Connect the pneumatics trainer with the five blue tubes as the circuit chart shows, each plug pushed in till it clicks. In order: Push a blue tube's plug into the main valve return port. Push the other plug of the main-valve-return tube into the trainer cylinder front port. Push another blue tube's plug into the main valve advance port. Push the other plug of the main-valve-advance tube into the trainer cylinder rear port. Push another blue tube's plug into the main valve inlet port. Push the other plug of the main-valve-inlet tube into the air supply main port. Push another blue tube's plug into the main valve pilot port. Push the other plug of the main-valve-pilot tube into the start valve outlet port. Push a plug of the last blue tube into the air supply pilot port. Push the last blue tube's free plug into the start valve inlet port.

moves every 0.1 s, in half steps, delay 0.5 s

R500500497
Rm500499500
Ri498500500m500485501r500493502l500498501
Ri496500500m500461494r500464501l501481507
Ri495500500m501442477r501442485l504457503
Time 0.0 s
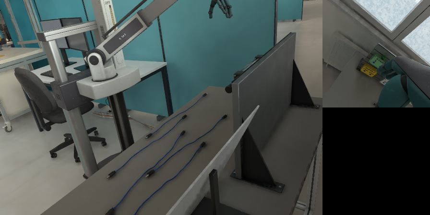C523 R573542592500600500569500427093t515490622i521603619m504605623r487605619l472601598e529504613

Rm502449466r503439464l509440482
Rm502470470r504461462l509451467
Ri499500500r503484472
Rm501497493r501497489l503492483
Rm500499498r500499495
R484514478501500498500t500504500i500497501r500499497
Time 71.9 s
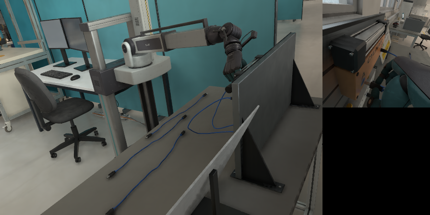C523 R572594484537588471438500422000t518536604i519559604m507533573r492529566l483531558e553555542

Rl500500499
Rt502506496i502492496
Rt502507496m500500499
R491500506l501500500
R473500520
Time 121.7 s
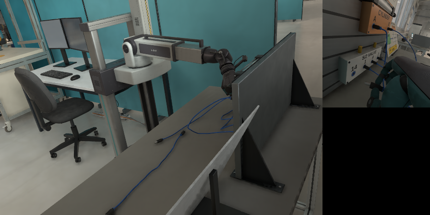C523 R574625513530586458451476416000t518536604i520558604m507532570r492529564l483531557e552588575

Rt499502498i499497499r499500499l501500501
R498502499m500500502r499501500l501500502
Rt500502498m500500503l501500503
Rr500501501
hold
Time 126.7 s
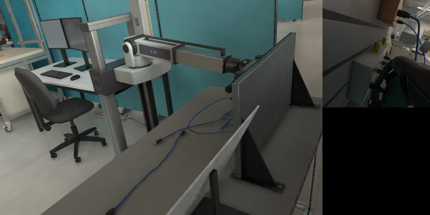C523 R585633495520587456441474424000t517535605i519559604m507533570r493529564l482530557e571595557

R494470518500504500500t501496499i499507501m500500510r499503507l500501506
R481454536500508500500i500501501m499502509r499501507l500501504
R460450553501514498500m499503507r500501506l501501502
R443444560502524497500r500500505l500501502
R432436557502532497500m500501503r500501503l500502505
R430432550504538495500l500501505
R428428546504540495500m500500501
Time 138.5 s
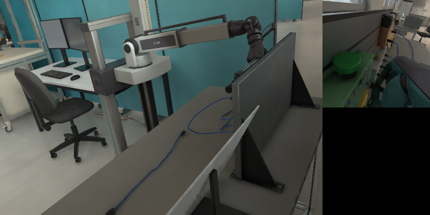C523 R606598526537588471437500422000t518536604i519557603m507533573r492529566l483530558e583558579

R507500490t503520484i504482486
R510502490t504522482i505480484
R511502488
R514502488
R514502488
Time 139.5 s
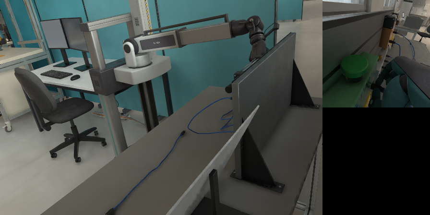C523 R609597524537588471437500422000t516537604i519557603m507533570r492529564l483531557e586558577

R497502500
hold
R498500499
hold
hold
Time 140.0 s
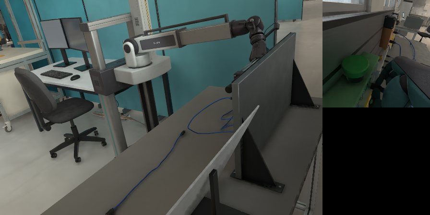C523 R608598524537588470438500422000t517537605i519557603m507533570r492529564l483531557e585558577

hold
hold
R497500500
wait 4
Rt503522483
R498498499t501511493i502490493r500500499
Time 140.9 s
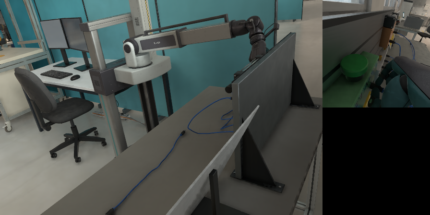C523 R608598525537588471438500422000t518537605i519557603m507533570r492529564l483531557e585558577

Rt500499500i500501500r500501500l499500500
R498496499r499500500l499500500
Rt500499500r499500500l501500500
Rt500499500i499500500r500499500l501500500
Rt500498500i499501500
Rt500494500i499505501m500500502r500500501l500500502
Rt500492499i499510501m500500506r500501507l501499505
Rt500493500i499509501m500500509r500501506l500501507
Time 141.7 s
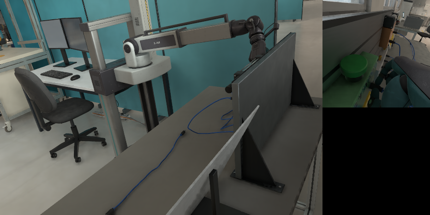C523 R608597525537588471438500422000t518536605i519559604m507533570r492529564l482530556e585558577

Rt500496499m500502508l500500507
Ri500501500m499503509r499501503l499502509
R495488504500498500500t500500499m499503508r499501503
R486468512500496500500m500501503r499501503
R467458528500492500500m500501503r500501503
R442462544500486500500m500501502l501501502
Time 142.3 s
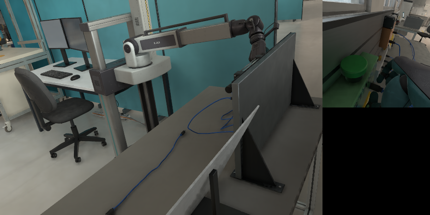C523 R608597525537588471438500422008t518527605i518568605m507533577r492530570l483530562e585558577

R416482542500476500500r500500502
R399508525500468500500
R390524510500466500500
R388530506500464500500
R389532505500464500500
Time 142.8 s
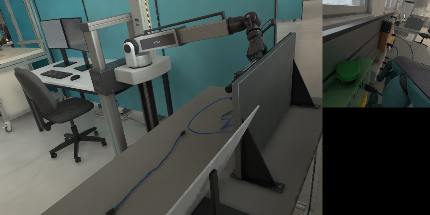C523 R604591529538588472441500419010t518527604i518569605m506536585r492531576l481532569e576552583

R390532503502466501500
R392532501502464501500
R392532497500464500500
R391532486500462500500
R394530471502462501500
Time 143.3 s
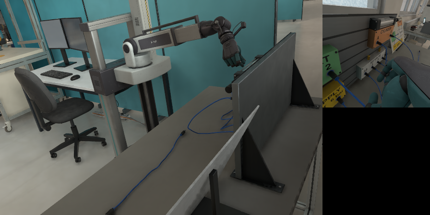C523 R577594536545588484467499406010t518527604i518569605m506536586r492531578l482532570e540557588

R398530456502462501500
R406528442500462500500
R411526431500462500500
R417526423499464502500
R421524419499464502500
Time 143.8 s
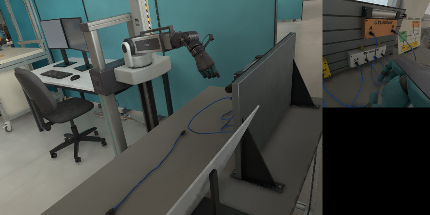C523 R549603536547588500500500400010t518527604i518569605m506536586r492531578l482532570e506564582

R424524418500464500500
R424524418500464500500
R425524419499464502500
R425528419499464502500
R429534425502464501500
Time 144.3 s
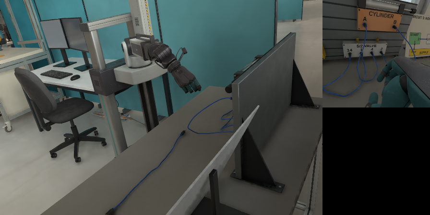C523 R525610520544588516534500406010t518527604i518569605m506536586r492531578l482532570e482570558

R448554443502464501500
R472582467500464500500
R491594486499466502500
R498582496499472502500
R500552500500484500500
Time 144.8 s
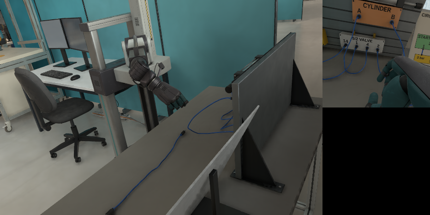C523 R504617500537588529563500422010t518527604i518569605m506536586r492531578l482532570e463576526

R502522501500494500500
hold
hold
hold
R501500498
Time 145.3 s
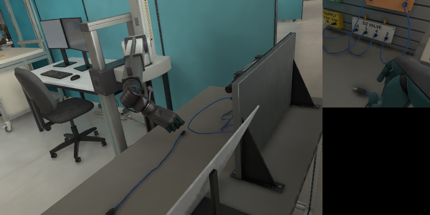C523 R498636494527588539583500444010t518527604i518569605m506536586r492531578l482532570e459592511

hold
R504500498
hold
hold
R503502502
R516514512
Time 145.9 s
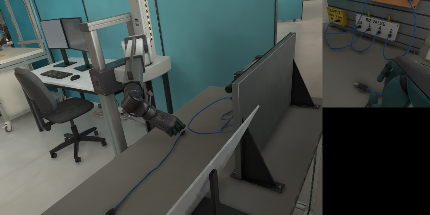C523 R498638494526588539583500444010t518527604i518569605m506536586r492531578l482532570e459593511

R529528522
R532536524
R527536520500502500500
R518534513
R511530508
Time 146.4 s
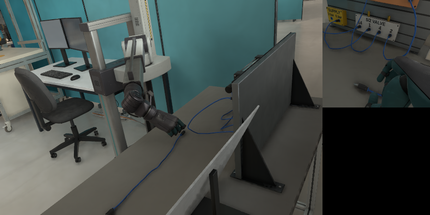C523 R499639495526588539583500444010t518527604i518569605m506536586r492531578l482532570e461594512

R505518504
hold
hold
R502506501t500501501
Rt500505501i500496501
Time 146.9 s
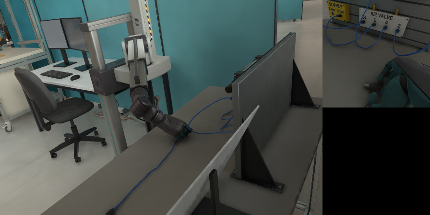C523 R505648499527588539583500444010t518527604i518569605m506536586r492531578l482532570e465601517

hold
R502508501
Rt499502500i500496500
Ri500496500
Rt499502500i500496500
Rt499503501i501496500
Rt499503501i501496500
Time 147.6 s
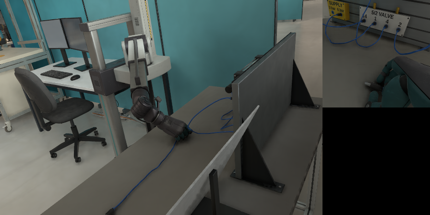C523 R505648499527588538583499444004t519531604i518565605m506536586r492531578l482532570e466602517

Rt499503501i500498500
Rt499501500i500498499
Rt499504498i500495497m500499496r500499496l501500497
Rt499507496i501493495m500498496l502499496
R501502498t499506497m500498496r500499496
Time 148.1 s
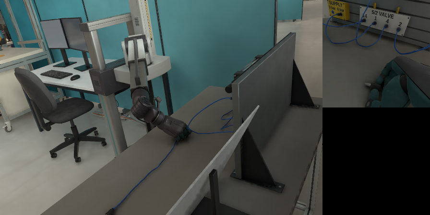C523 R505648499527588539583499444000t519534603i519559604m506536586r492531578l482532570e465602517

R501486498t499507497i501492496m500498496r500499496l502500496
R503466502500504500500m500498496r500499496l501499496
R513442522500510500500t499504498i501494498m500499496r500499496l501499496
R525430544498516499500t500502498i501496498m500499496r500499496l501499496
R537438570497518498500t500503498m500499496r500499496
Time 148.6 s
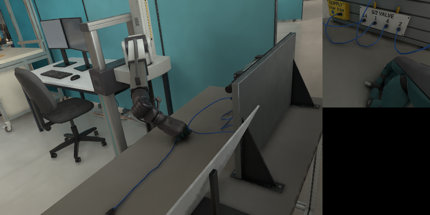C523 R505648499527588539583500444000t519536603i519558603m506535583r492531575l482531567e466602517

R547454588498518496500t500504497i501495497m500499496r500499496
R555464596500518497500i501494497m500499496r500499496l500501498
R555466596500518497500t500505496i501493496m500500496r500500496
R557466595498518499500t500506496i501492496l500501498
R558466593500518497500t501507495i502492495m500500497r500500497
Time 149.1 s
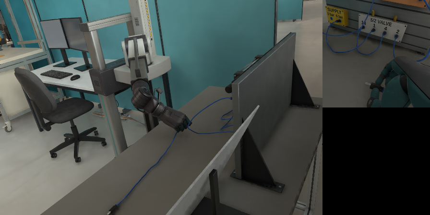C523 R509636505530589535578499437000t518536604i519558604m507533577r492529570l483530561e469590530

R559466591500518497500r500500497
R561466585497516498500t500507495
R574464568497518498500
R590464547500518497500
R600466533500518497500
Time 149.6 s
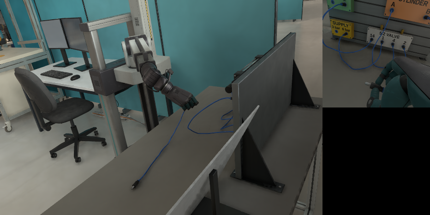C523 R523626530537589528566496425000t518536604i519558604m507532572r492529565l483531557e480583562

R604468531497518498500
R602468537497516498500
R601470545497516498500
R596472552497516498500
R595472561497518498500
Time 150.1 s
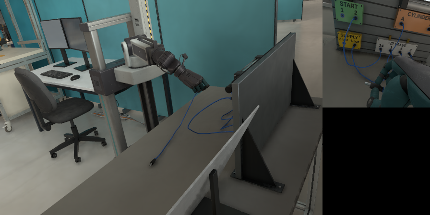C523 R543617548543588520552494415000t519536604i520558604m507532570r492528564l483531557e497576583

R588472566498518499500
R583472572500520497500
R579470574498520496500
R579470569497520498500
R591472548497520498500
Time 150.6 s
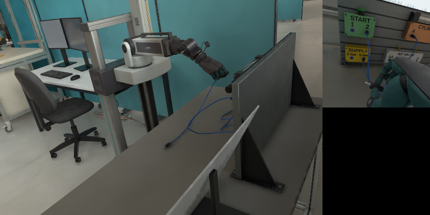C523 R569609559546588510539491408000t519536604i520558604m507532570r492528564l483531557e520570598

R604474525498520499500
R612476514498518499500
R603480509497518498500
R564508488496526499500
R520540463496534499500t501507495i500493497
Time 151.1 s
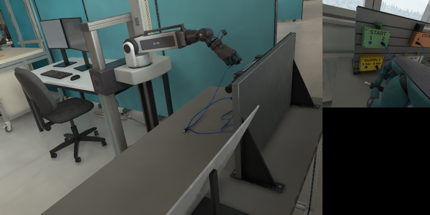C523 R591601577548588499521488403000t519536604i520558604m507532570r492528564l483531557e541565617

R491560448494538501500
R480566443494538501500
R479568442494538501500
R477568440493540502500
R477568440493540502500i502492495
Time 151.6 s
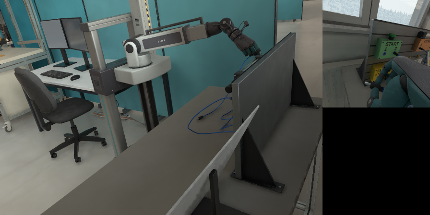C523 R614599577547587487500485401000t519536604i520558604m507532570r492528564l483531557e566565620

R479568442493540502500
R484568438495538504500
R491564436496536505500
R504552438498528503500
R514538448499518502500
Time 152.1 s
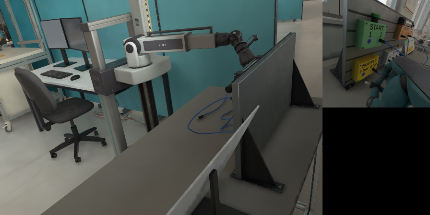C523 R609616562538586467467479408000t519536604i519558604m507532570r492528564l483531557e575581615

R511518468499510502500
R504506485t500505496i500495497
Rt500502498i500496498l501500501
Rt499502498m500501502r499501500l501500502
Rl501500503
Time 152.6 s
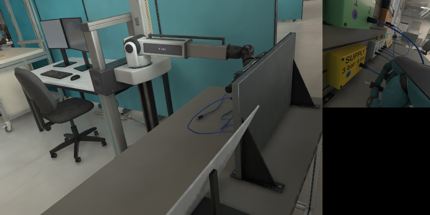C523 R607631546524585454442475423000t520536604i520558604m507532570r492528564l483531557e588595602

Rm500501503r499501501
R498500499
hold
hold
R498500499
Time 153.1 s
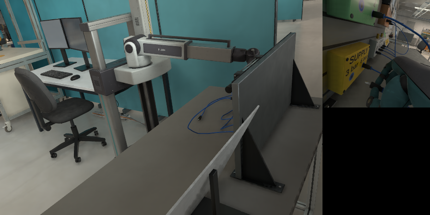C523 R608633543522585453440474425000t520536604i519559604m507532571r492529565l483531557e589596601

R501498496
R514498485502500504500
R526498475505500506500
R530498473
R527498478
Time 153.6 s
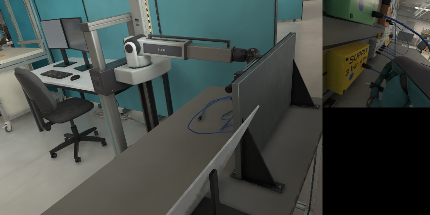C523 R608633543522585453440474425000t519536604i519559604m507533573r492529566l483531559e589596601

R518500483
R511500488500500500500
hold
Rm500500501r500500499l501500502
Rm500499500r500500498l501500501
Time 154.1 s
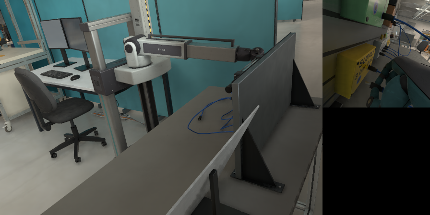C523 R613633539520587455440474424000t519536604i519559604m507533573r492529566l483531559e596595596

hold
Rt500504497i501494497m500500501r500500499l501500502
R501500498t501508495i502490494m500500501
R502500497t501510494i502488493m500500499r500500498l501500500
R504500495t501511493m500500497r500500497l500500499
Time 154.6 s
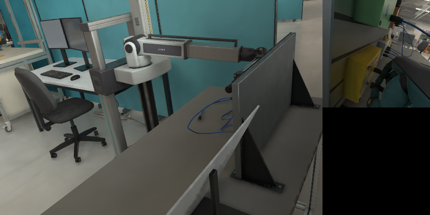C523 R615633537520587455440474424000t519536604i519559604m507533574r492529567l483531559e597595594

R505500494t501514491i502486491
R508500493t502516489i501485489m500500498r499500497l500500499
R508500493t502519487i501483488
R507500490t503521484i504482486m500500499
R507500490t504523482i505481485r500500498
R510502490t504523481
